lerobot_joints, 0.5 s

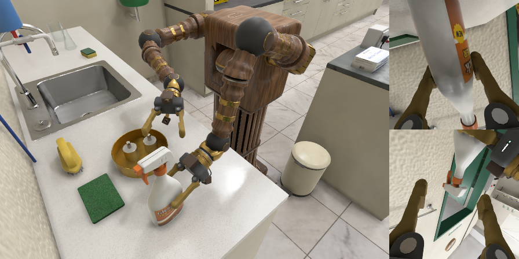R joints 91 4 82 85 0 33 -85, 581 205 212, 67 73 -11, -74 68 0, 89. L joints 123 4 -5 103 -2 54 3, 650 311 92, 95 9 -29, -10 100 0, 55. Torso joints 421. Camera 784 621 636, -44 -59 -68, -79 61 -2
{"right_j1.pos": 91.2, "right_j2.pos": 4.5, "right_j3.pos": 82.0, "right_j4.pos": 85.4, "right_j5.pos": -0.3, "right_j6.pos": 33.3, "right_j7.pos": -84.7, "right_grip.pos": 89, "left_j1.pos": 123.3, "left_j2.pos": 4.4, "left_j3.pos": -5.5, "left_j4.pos": 103.2, "left_j5.pos": -1.9, "left_j6.pos": 54.2, "left_j7.pos": 3.0, "left_grip.pos": 55, "t1.pos": 420.5}

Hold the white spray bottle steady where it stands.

{"right_j1.pos": 91.2, "right_j2.pos": 4.5, "right_j3.pos": 82.0, "right_j4.pos": 85.5, "right_j5.pos": -0.3, "right_j6.pos": 33.3, "right_j7.pos": -84.7, "right_grip.pos": 89, "left_j1.pos": 124.0, "left_j2.pos": 11.3, "left_j3.pos": -6.3, "left_j4.pos": 103.3, "left_j5.pos": -22.8, "left_j6.pos": 54.9, "left_j7.pos": 6.9, "left_grip.pos": 47, "t1.pos": 420.5}
